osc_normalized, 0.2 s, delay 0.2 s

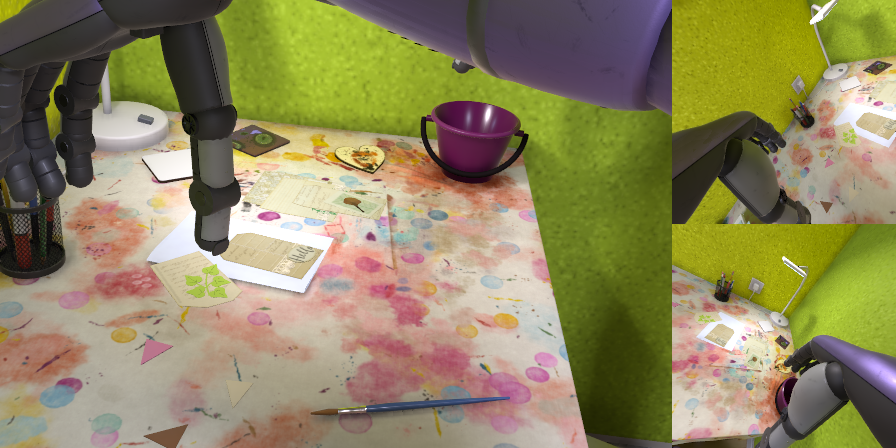R 451 5 230, 0 1 -100, 100 -3 0, 168, tips 26 -18 216, 37 182 218, 7 183 219, -22 184 213, -49 181 180. L 603 616 249, -1 0 -100, -100 5 1, 140, tips 26 0 218, 37 -164 219, 7 -167 219, -22 -168 213, -48 -170 186. Camera 156 1092 591, 41 -77 -49, -86 -50 7

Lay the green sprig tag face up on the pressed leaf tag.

[-0.087, -0.054, 0.026, 0.020, -0.004, -0.080, -1.00, 0.000, 0.000, 0.000, 0.000, 0.000, 0.000, 0.000, 0.000, 0.000, 0.000, 0.000, 0.000, 0.000, 0.000, 0.000, 0.123, -0.253, -0.100, -0.008, -0.012, -0.094, -0.22, 0.000, -0.048, -0.001, 0.000, 0.054, 0.001, 0.000, 0.052, 0.000, 0.000, 0.052, 0.000, 0.001, 0.037, 0.000]
